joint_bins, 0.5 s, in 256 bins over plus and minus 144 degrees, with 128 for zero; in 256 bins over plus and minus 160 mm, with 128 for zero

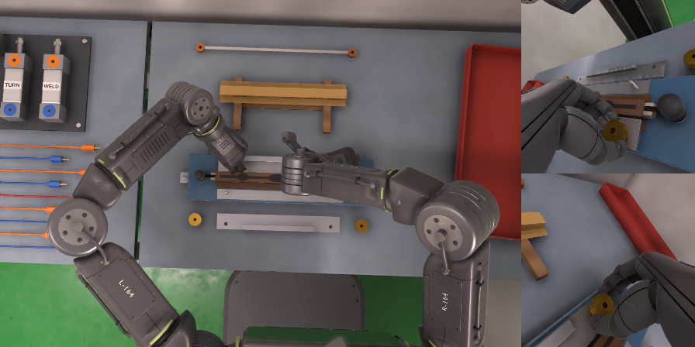R joints 127 -3 -131 102 108 -81 154, 456 -41 69, 0 0 -100, 36 -93 0, 24, tips 12 20 105, 20 57 105, 6 58 106, -8 34 55, -18 33 50. L joints 107 46 -116 91 139 -81 -102, 457 188 69, 0 -1 -100, 70 71 0, 23, tips 13 -21 105, 20 -57 106, 5 -57 105, -8 -33 55, -18 -33 50. Torso joints 599. Base. Camera 300 108 1240, 11 1 -99, 3 -100 0

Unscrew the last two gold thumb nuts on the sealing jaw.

131 136 127 143 104 141 110 16 131 154 118 127 119 124 127 116 123 127 128 125 129 129 126 135 138 121 141 123 152 161 16 131 107 115 127 141 123 127 140 122 128 128 125 128 127 125 129 128 128 128
